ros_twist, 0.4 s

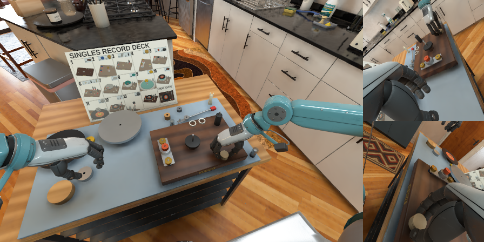R 366 -256 68, -4 -2 -100, 34 94 -3, 26, tips 15 28 124, 24 70 125, 6 68 125. L 387 151 173, 1 0 -100, -42 91 0, 34, tips 15 -22 124, 24 -71 125, 6 -71 125. Base. Head -18 49. Camera 142 -24 562, 63 -20 -75, -30 -95 0

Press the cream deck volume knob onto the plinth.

right_twist: {linear: {x: 0.000, y: -0.004, z: 0.008}, angular: {x: 0.00, y: 0.00, z: 0.01}}
right_gripper: {position: 0.035}
right_thumb: {thumb_x: 0.000, thumb_y: -0.014, thumb_z: 0.000}
right_index: {index_x: 0.000, index_y: 0.004, index_z: 0.000}
right_middle: {middle_x: 0.002, middle_y: 0.008, middle_z: 0.000}
left_twist: {linear: {x: 0.000, y: 0.000, z: 0.000}, angular: {x: 0.00, y: 0.00, z: 0.00}}
left_gripper: {position: 0.034}
left_thumb: {thumb_x: 0.000, thumb_y: 0.000, thumb_z: 0.000}
left_index: {index_x: 0.000, index_y: 0.000, index_z: 0.000}
left_middle: {middle_x: 0.000, middle_y: 0.000, middle_z: 0.000}
cmd_vel: {linear: {x: 0.000, y: 0.000}, angular: {z: 0.000}}
head: {pan: 0.00, tilt: 0.00}
